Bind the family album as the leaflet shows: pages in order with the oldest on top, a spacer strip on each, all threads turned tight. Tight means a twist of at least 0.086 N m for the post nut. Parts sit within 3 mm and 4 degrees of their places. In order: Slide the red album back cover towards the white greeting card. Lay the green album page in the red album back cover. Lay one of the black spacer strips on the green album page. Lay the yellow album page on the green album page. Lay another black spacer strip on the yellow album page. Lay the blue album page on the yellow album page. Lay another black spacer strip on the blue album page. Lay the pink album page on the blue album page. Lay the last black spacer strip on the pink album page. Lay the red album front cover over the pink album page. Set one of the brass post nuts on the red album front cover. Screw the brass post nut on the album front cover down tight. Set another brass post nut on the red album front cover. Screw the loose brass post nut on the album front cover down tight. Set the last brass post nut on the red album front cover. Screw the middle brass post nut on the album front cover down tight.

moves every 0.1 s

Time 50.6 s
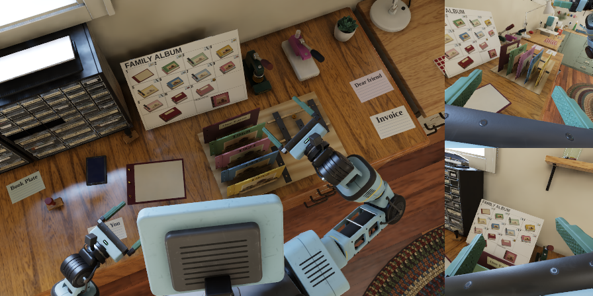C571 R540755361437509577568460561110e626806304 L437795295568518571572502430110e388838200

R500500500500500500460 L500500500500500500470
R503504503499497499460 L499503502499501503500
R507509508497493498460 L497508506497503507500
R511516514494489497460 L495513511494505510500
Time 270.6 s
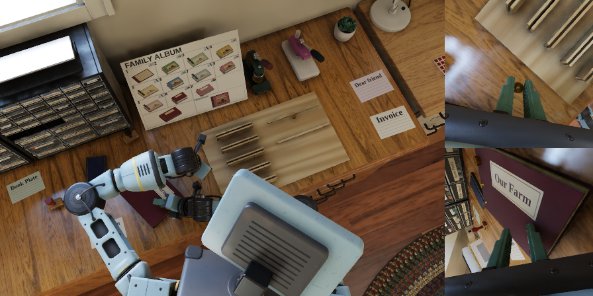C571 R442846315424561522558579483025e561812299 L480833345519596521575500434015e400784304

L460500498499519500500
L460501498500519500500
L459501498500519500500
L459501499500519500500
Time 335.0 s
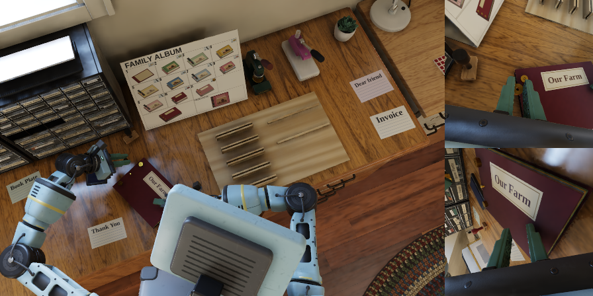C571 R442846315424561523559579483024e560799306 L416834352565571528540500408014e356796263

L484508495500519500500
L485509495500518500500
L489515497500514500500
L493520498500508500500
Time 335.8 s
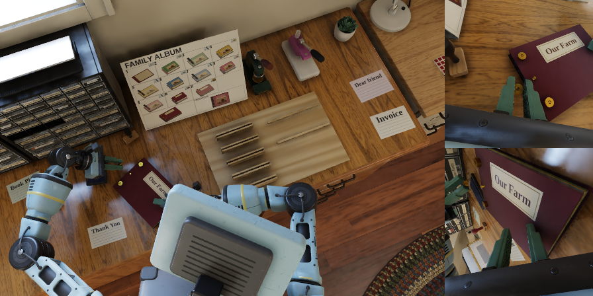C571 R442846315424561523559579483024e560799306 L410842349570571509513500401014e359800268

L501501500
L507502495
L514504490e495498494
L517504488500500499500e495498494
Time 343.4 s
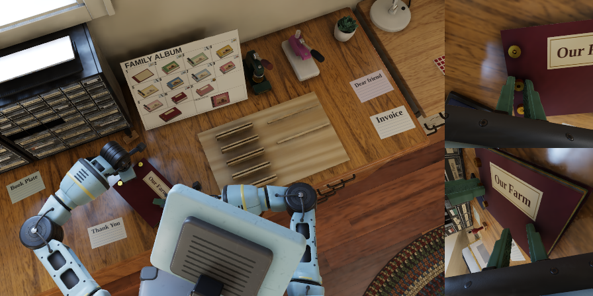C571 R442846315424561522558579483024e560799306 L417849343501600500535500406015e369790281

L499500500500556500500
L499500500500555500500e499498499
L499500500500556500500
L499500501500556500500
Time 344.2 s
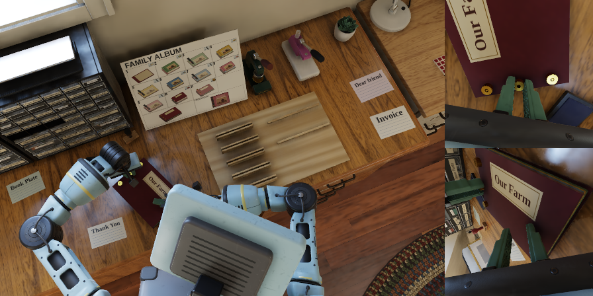C571 R442846315424561522558579483024e560799306 L416849342501600500404500473015e369789281

L499501501501556500500
L500501501500556500500e500498500
L500501501500552500500
L500501501500533500500
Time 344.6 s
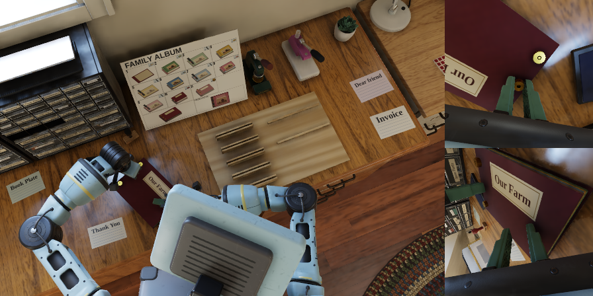C571 R442846315424561523558579483024e560799306 L416849342500600500412500547015e369789281

hold
hold
hold
L500501501500479500510
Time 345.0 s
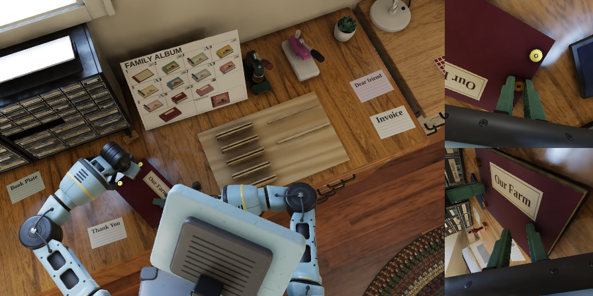C571 R442846315424561523558579483024e560799306 L416849342500600500412500548014e369789281

L500501501500457500509
L500500501500448500500e500498500
L500500501500448500500
L500500500500447500500
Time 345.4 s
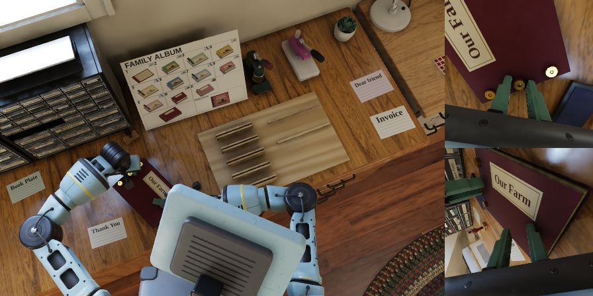C571 R442846315424561522558579483024e560799306 L416849343500600500403500474024e369789281

L499501500500447500500
L499500501500447500500
L500501501500447500500e500498500
L500501500499448500500
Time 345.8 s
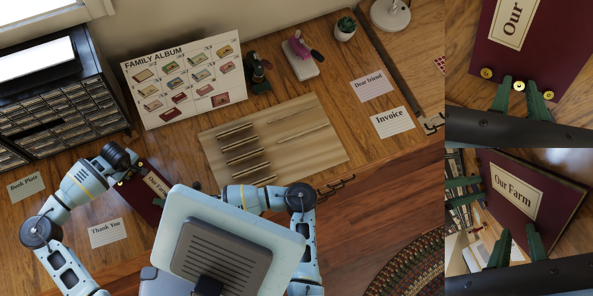C571 R442846315424561522558579483024e560799306 L416849343500600500450500414024e369789281

L500500500500448500500
L500500500500447500500
L500501500500447500500
L499501501500447500500e499499499
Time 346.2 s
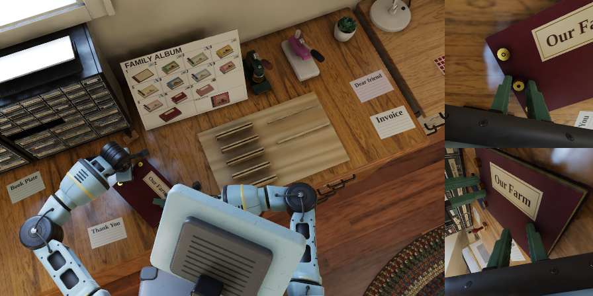C571 R442846315424561523558579483024e560799306 L416849342500600500525500403024e369790281

L499501501500447500500
L499500501500447500500
L500500500499448500500
L500501500499448500500e500499500
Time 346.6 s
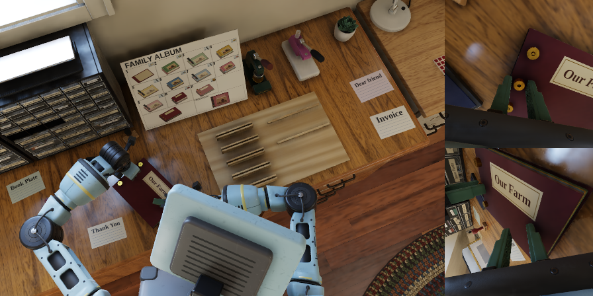C571 R442846315424561523558579483024e560799306 L416849342501600500586499449024e369790281

L500501500500448500500
L500500501500447501500
L500500501500447500500
L500501500500447500500
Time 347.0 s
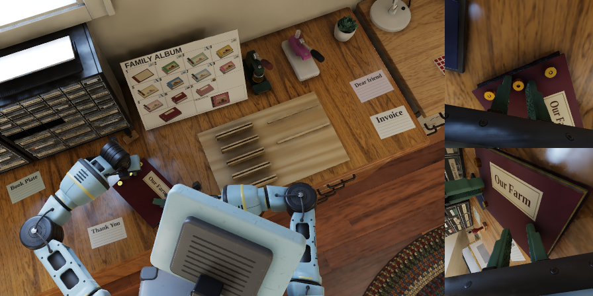C571 R442846315424561523558579483024e560799306 L416849343501600500597499525024e369790281

L499501500500448500500e499498499
L500500501499448500500
L500500501499447500500
L500501500499447500500
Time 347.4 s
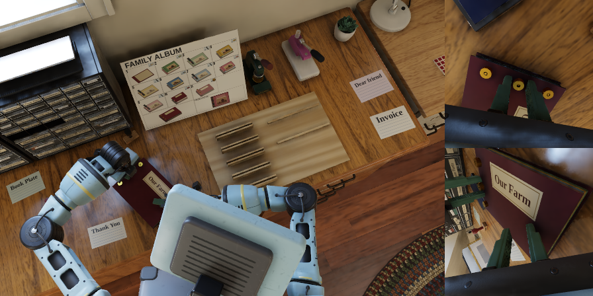C571 R442846315424561523558579483024e560799306 L416849343501600500551500586024e369790281

L499501500500448500500
L500500500500448501500
L500500500500447501500e500499500
L500501501500447500500
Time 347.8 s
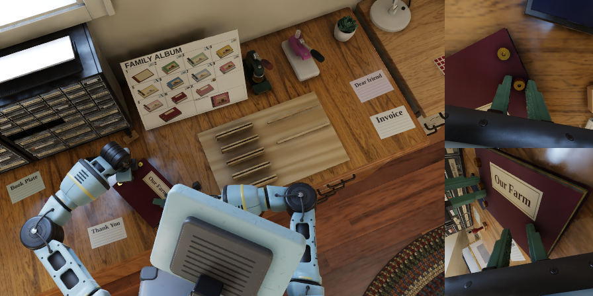C571 R442846315424561523558579483024e560799306 L416849342500600500476500597024e369791281

L499501501500454500494
L500500501500491500500
L500500500500530500494e501497502
L500501500500549500500
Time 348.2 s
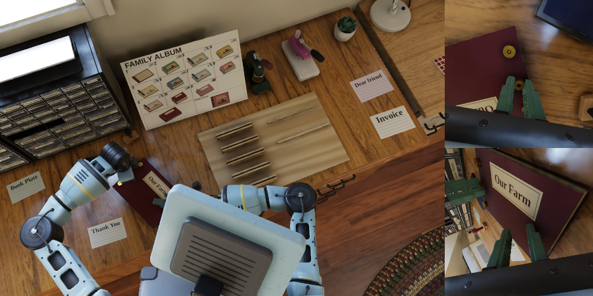C571 R442846315424561523558579483024e560799306 L416849343500600500470500595015e369791281

L499501500500553499495
L499501500500553500500
L499501500500553500495
L499501501500553500500e501497501
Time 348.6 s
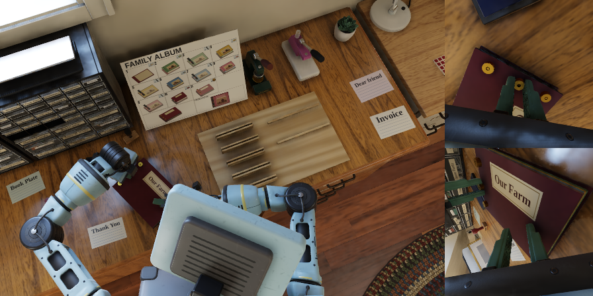C571 R442846315424561523558580483024e560799306 L416849342501600500555500584014e369791281

L500501501500553500500
L500501501500552500500
L500501501500553500500
L500501501500553500500
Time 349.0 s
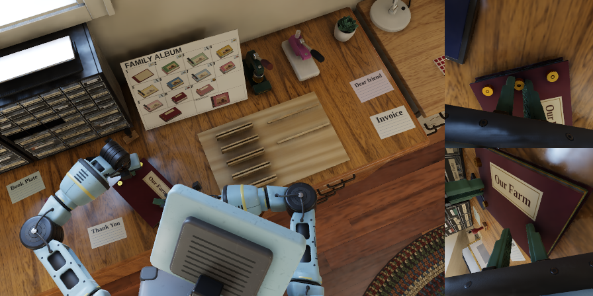C571 R442846315424561523558579483024e560799306 L416849342500600500598500521014e369790281

L500501501500552500500e500497500
L500501501500552499500
L500501501500553499500
L500500501501553499500
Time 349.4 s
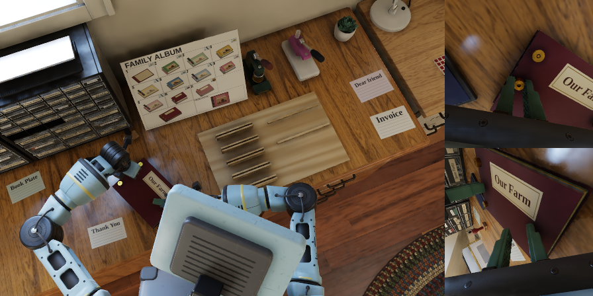C571 R442846315424561523558579483024e560799306 L416849342500600500584500446014e369790281

L500500501501553499500
L500500501500553500500
L500500501500552500500e500497500
L500500501500552499500
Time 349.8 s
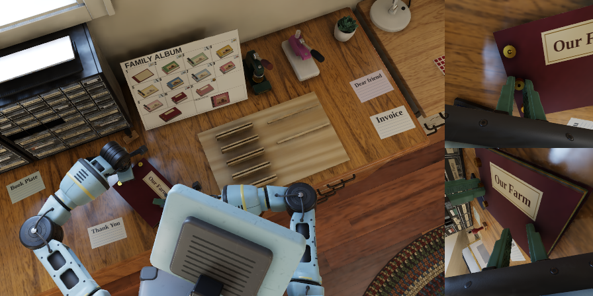C571 R442846315424561523558579483024e560799306 L416849343500600500522500403014e369790281

L500500500500553499500
L500500500500553500500
L500500500500553500500
L501500500500553500500e499497499
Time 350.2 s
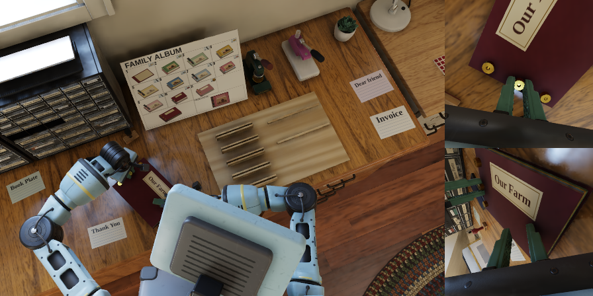C571 R442846315424561523558579483024e560799306 L416849343500600500456500410014e369790281

L500500500500553499500
L500500500500552499500
L500500500500553500500
L500500500500553500500
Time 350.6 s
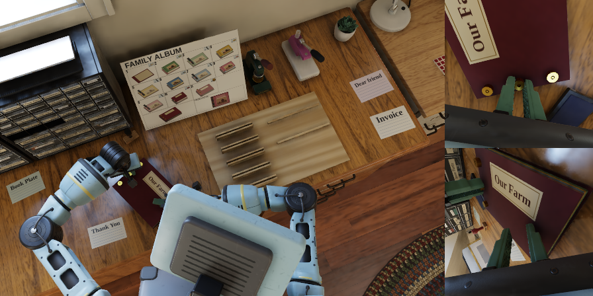C571 R442846315424561523558579483024e560799306 L416849343500600500403500478014e369789281

L500500500500552500500e500498500
L500500500500552500500
L500500500500549500500
L500500500500531500500
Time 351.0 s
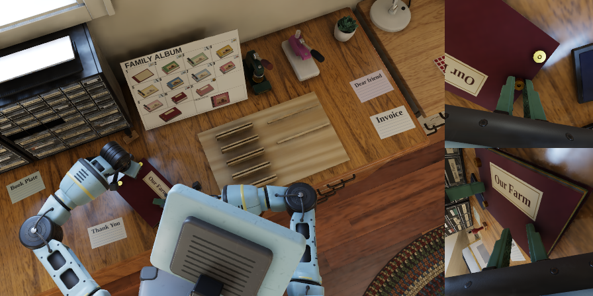C571 R442846315424561523558579483024e560799306 L416849343500600500412500547014e369789281

L500500500500512500500
hold
hold
L500500500500478500510
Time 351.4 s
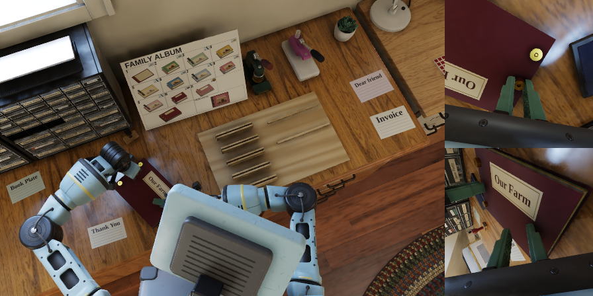C571 R442846315424561523558579483024e560799306 L416849343500600500412500548015e369789281

L500500500500456500509e499497499
L499500500500448500500
L499500501499448500500
L500501501499447500500
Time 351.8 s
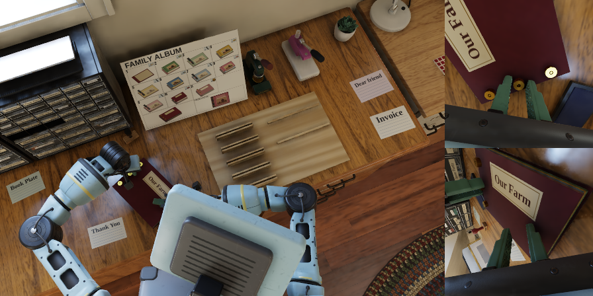C571 R442846315424561523558579483024e560799306 L416849343500600500403500474023e369789281

L500501500500447500500
L500501500500448500500e499498499
L499501500500448500500
L500500501500447500500
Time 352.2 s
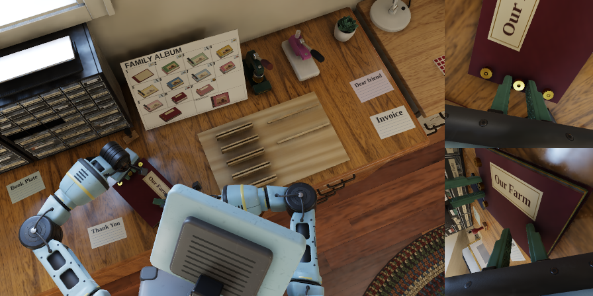C571 R442846315424561523558580483024e560799306 L416849342500600500449500414023e369789281

L500500501500447500500
L500500501500447500500
L499501500499448500500
L499501500499447500500e499498499
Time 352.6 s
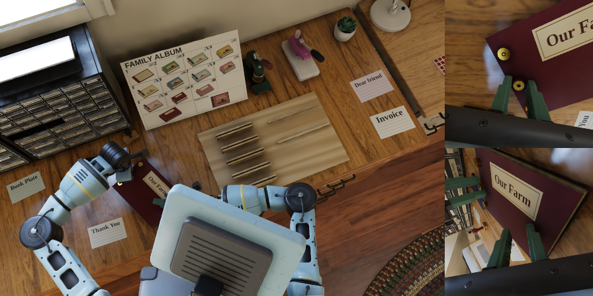C571 R442846315424561523558580483024e560799306 L416849342501600500525499403023e369790281

L500501500500447500500
L500500501500448501500
L500500501500448500500
L500500501500447500500
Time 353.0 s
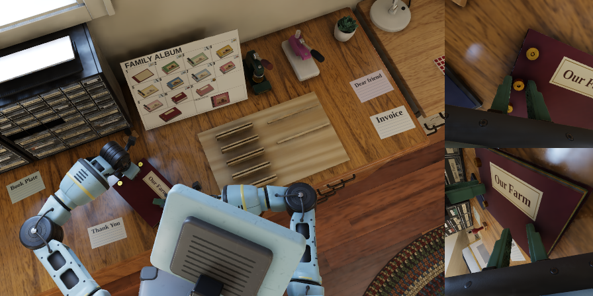C571 R442846315424561523558580483024e560799306 L416849343501600500586500449023e369790281

L500501500499447500500e500499500
L500501500499447500500
L500500500500448501500
L499500500500448501500
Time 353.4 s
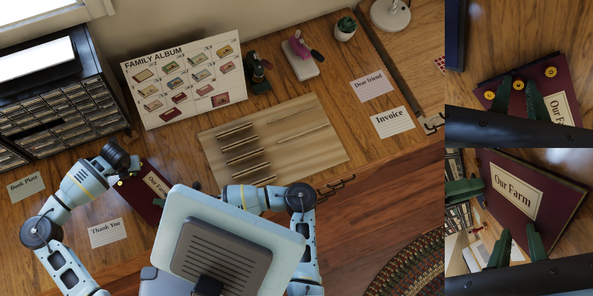C571 R442846315424561523558580483024e560799306 L416849342500600500599500515023e369790281

L499501501500448500500
L500501501500447500500e500499500
L500500501500447500500
L500500500500447500500
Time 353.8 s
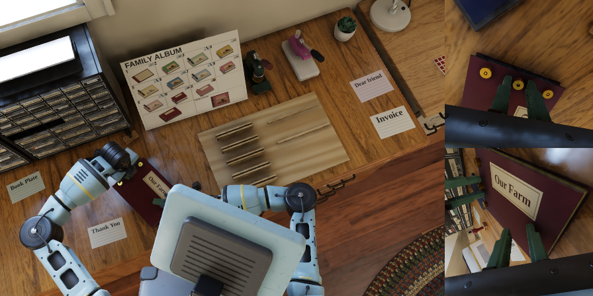C571 R442846315424561523558580483024e560799306 L416849343500600500551499586023e369790281

L499501500499448500500
L500501501499448500500e501499501
L500500501500447500500
L500500500500447500500
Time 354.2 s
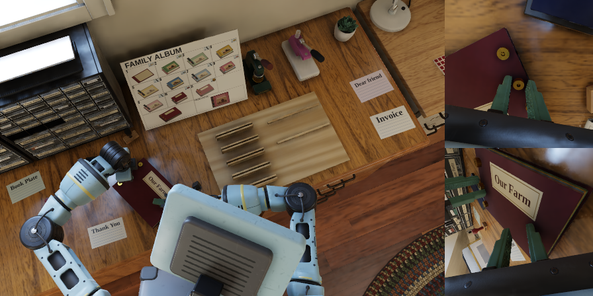C571 R442846315424561523558580483024e560799306 L416849343500600500476500597023e369790281

L500501500500455500494
L500501501500491500500
L500500500500529500500
L500500500500549500500e500498500
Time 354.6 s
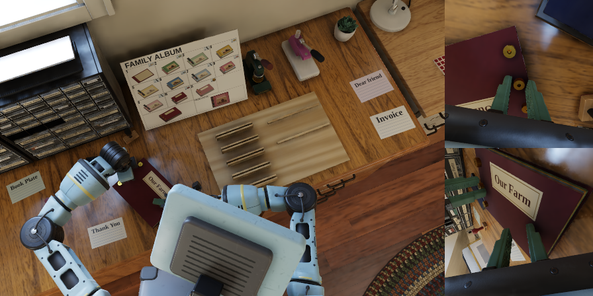C571 R442846315424561523558580483024e560799306 L416849342501600500479500598023e369791281

L500501500500553500500
L500501501500552500494
L499501501500552500500
L500500501500553500500e499496499
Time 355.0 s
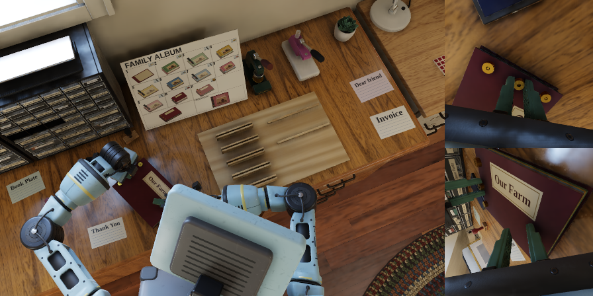C571 R442846315424561523558580483024e560799306 L416849342500600500554500584015e369791281

L500500501500553500500
L500500501500552500495
L500500501500553499504
L500500501500553499500
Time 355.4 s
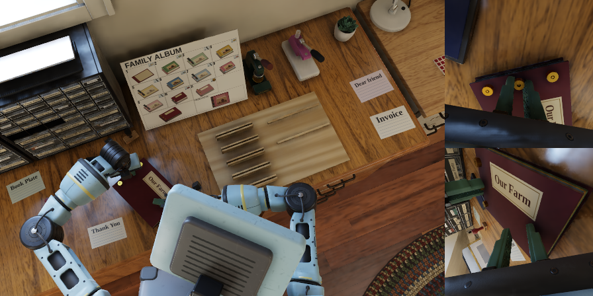C571 R442846315424561523558579483024e560799306 L416849342500600499598500521015e369790281

L500500501501553499500
L500500501501552500500e499497499
L500500501500552500500
L500500501500553500500
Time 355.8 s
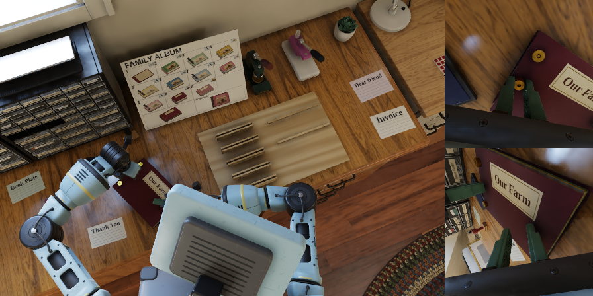C571 R442846315424561523558579483024e560799306 L416849342500600500585500447015e369790281

L500500501500553499500
L500500501500552499500
L500500501500553499500e499497499
L501500501500553499500
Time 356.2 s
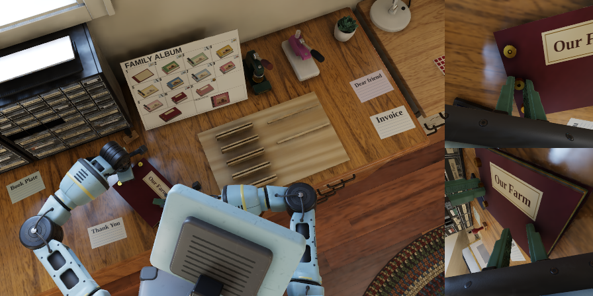C571 R442846315424561523558579483024e560799306 L416849343500600500522500403015e369790281

L501500500500553500500
L501500500500552500500
L501500500500553499500
L501500500500553499500e499498499
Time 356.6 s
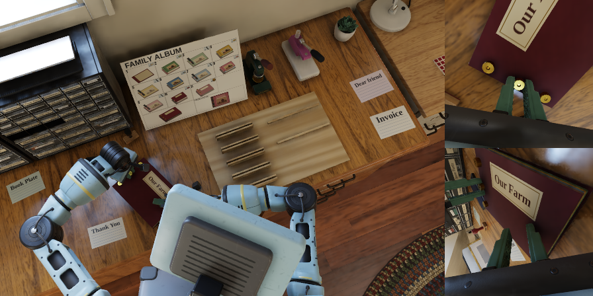C571 R442846315424561523558579483024e560799306 L416849343500600500448500415015e369790281

L500500500500553499500
L500500500500553500500
L500500500500553500500
L500500500500553500500
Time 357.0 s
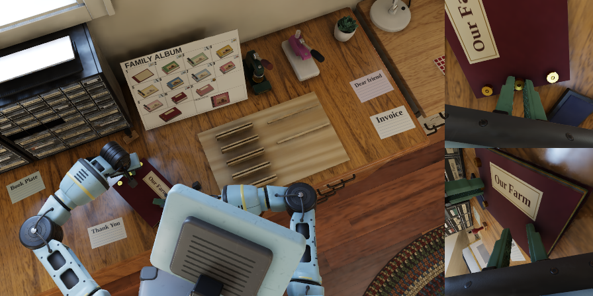C571 R442846315424561523558580483024e560799306 L416849343500600500403500477015e369789281

L500500500500553500500e499497499
L500500500500553500500
L500500500500549500500
L500500500500530500500
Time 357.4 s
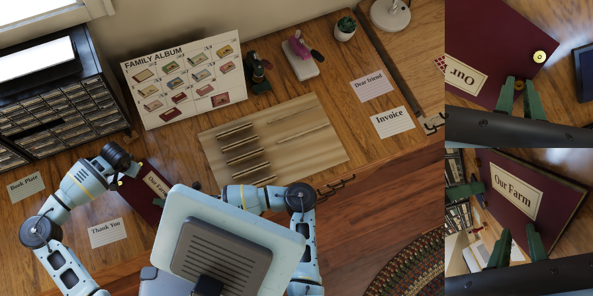C571 R442846315424561523558580483024e560799306 L416849343500600500412500547015e369789281

L500500500499511500500
hold
hold
L500500500500478500510
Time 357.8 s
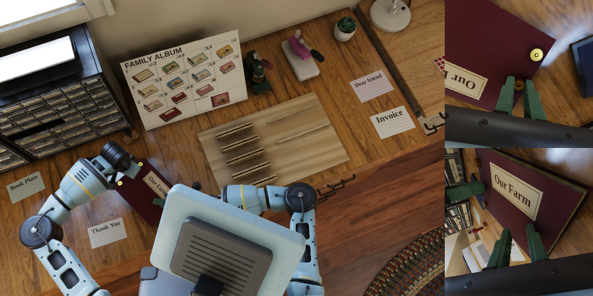C571 R442846315424561523558580483024e560799306 L416849343500600500414500551015e369789281

L500500500500457500508
L500500500500448500500e499499499
L499500500500447500500
L499500501500447500500
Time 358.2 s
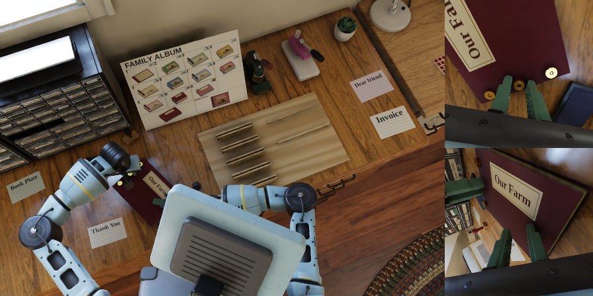C571 R442846315424561523558580483024e560799306 L416849342500600500404500473023e369789281

L500501501500447500500
L500501500500447500500e499498499
L500501500499447500500
L499500501499448500500
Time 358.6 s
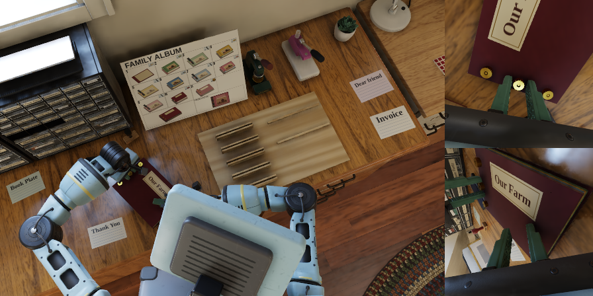C571 R442846315424561523558580483024e560799306 L416849343500600500442500418023e369789281

L500501501500448500500
L500500500500448500500
L500500500500447500500e499499499
L500501500500447500500
